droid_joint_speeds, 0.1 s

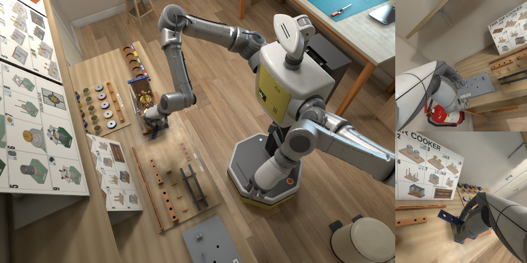R joints 113 48 -109 117 77 -82 133, 644 -132 1075, 0 1 -100, 73 -68 -1, 4, tips 17 36 122, 21 64 123, 7 48 68, -11 47 60. L joints 47 115 -8 144 100 -82 75, 426 362 1254, 0 0 -100, -96 -26 0, 35, tips 14 -25 134, 26 -77 136, 7 -77 135, -11 -43 71. Torso joints 725. Base. Camera 659 554 2061, -15 -50 -85, -90 42 -8

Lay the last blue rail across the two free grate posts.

[0.03, 0.04, -0.08, -0.13, 0.33, -0.21, 0.35, 1.00, 0.000, 0.000, 0.000, 0.000, 0.000, 0.000, 0.000, 0.000, 0.000, 0.000, 0.000, 0.000, 0.00, -0.01, 0.01, 0.00, 0.00, -0.01, 0.00, 0.66, 0.000, 0.000, 0.000, 0.000, 0.000, 0.000, 0.000, 0.000, 0.000, 0.000, 0.000, 0.000, -0.001, 0.000, 0.000, 0.00]
